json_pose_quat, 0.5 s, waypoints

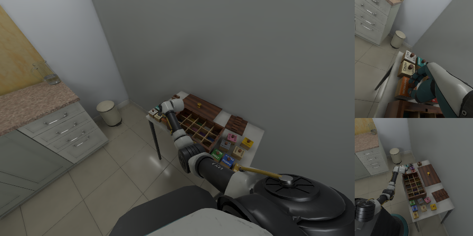R 651 -159 62, 5 1 -100, 96 26 5, 9, tips 15 33 124, 24 58 125, 6 57 125, -10 40 61, -21 40 54. Base. Camera 68 -30 699, 63 -23 -74, -35 -94 0
{"arm": {"position": [0.651, -0.159, 0.062], "rotation": [0.016, 0.608, 0.794, 0.019], "gripper": 0.009, "thumb": [0.015, 0.033, 0.124], "index": [0.024, 0.058, 0.125], "middle": [0.006, 0.057, 0.125], "ring": [-0.010, 0.040, 0.061], "little": [-0.021, 0.040, 0.054]}, "base": [0.000, 0.000, 0.000]}

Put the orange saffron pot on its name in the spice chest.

{"arm": {"position": [0.648, -0.164, 0.155], "rotation": [0.017, 0.608, 0.794, 0.020], "gripper": 0.000, "thumb": [0.017, 0.044, 0.121], "index": [0.023, 0.052, 0.124], "middle": [0.006, 0.053, 0.123], "ring": [-0.010, 0.041, 0.057], "little": [-0.021, 0.041, 0.052]}}
